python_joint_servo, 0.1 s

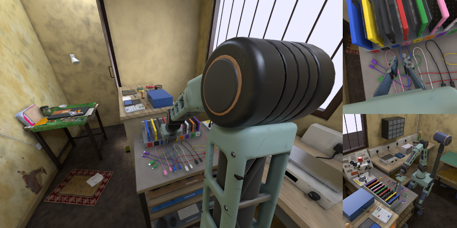R joints 26 7 21 124 2 22 -8, 522 -36 908, 47 1 -88, 2 -100 0, 16. Torso joints 228. Base. Camera 6 107 1391, 83 -27 -48, -31 -95 0
arm.servo_j([0.459, 0.120, 0.373, 2.164, 0.036, 0.381, -0.147])
arm.gripper.move(0.016)
torso.move(0.228)
base.move(0.000, 0.000, 0.000)

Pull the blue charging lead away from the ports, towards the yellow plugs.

arm.servo_j([0.453, 0.127, 0.368, 2.170, 0.025, 0.362, -0.126])
